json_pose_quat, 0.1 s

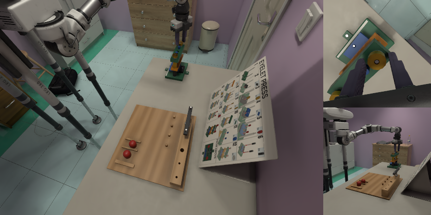R 728 307 172, 1 0 -100, 62 79 1, 37. Base. Camera 852 -489 639, -19 56 -81, 97 26 -5
{"arm": {"position": [0.728, 0.307, 0.172], "rotation": [0.003, 0.328, 0.945, 0.003], "gripper": 0.037}, "base": [0.000, 0.000, 0.000]}

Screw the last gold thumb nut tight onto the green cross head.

{"arm": {"position": [0.728, 0.308, 0.172], "rotation": [0.004, 0.301, 0.954, 0.003], "gripper": 0.016}}
